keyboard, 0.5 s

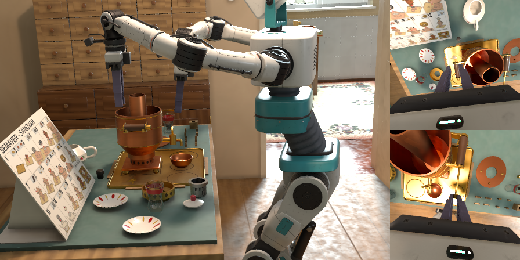R -81 474 1918, -14 99 0, 2 0 100, 12. L -258 390 1701, 0 100 0, 3 0 100, 26. Base. Camera 675, -1 28 96, 100 4 0

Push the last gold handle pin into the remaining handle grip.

R> a7 w1 x6
